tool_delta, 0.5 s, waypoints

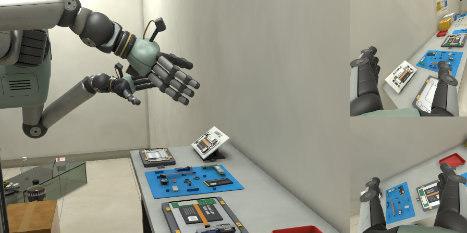R 24 108 984, 85 50 14, -3 32 -95, 126, tips 0 -75 145, 23 74 147, 0 74 147, -23 74 147. L -101 205 1497, 81 7 -58, -55 43 -72, 126, tips 0 76 145, 23 -74 147, 0 -74 147, -23 -74 147. Base. Camera 1298, -1 20 98, 100 4 0

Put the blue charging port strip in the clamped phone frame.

R501505502500500500500 L501502504500500500500 B523397502
